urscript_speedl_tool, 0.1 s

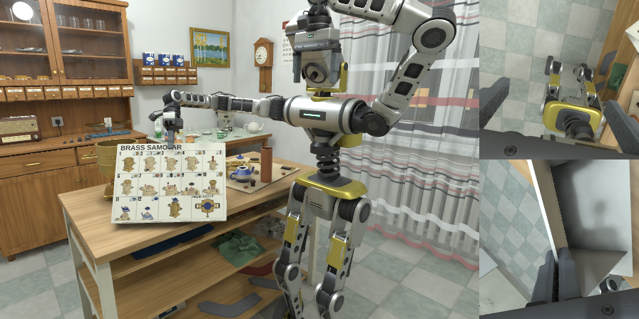R -272 247 1085, 2 87 -50, -4 50 86, 3. L 206 -4 814, 0 100 0, -63 0 78, 110. Base. Camera 524, 0 27 96, 100 1 0

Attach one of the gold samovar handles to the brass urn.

speedl(in_tool([-0.002, 0.061, -0.027, 0.02, -0.37, -0.79]), a=5) # right
rq_move(255) # right
speedl(in_tool([0.000, 0.000, 0.000, 0.00, 0.00, 0.00]), a=5) # left
rq_move(0) # left
set_base([0.000, 0.000, 0.00])
